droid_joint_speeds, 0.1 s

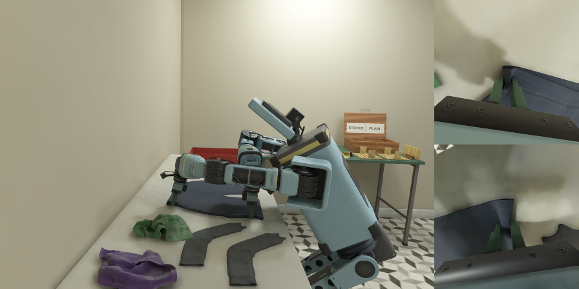R joints 136 -7 -103 110 -82 75 -78, 303 87 13, 2 -5 -100, -23 97 -5, 18. L joints 126 9 -102 55 -93 73 -112, 700 91 16, 25 4 -97, 34 -94 5, 17. Torso joints 313. Base. Camera 19 1419 597, 32 -93 -19, -94 -33 3

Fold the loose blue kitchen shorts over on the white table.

[0.02, 0.05, -0.02, 0.06, -0.04, 0.00, 0.03, 0.90, -0.02, -0.11, 0.00, -0.18, 0.02, 0.03, -0.07, 0.89, 0.000, 0.000, 0.000, 0.00]
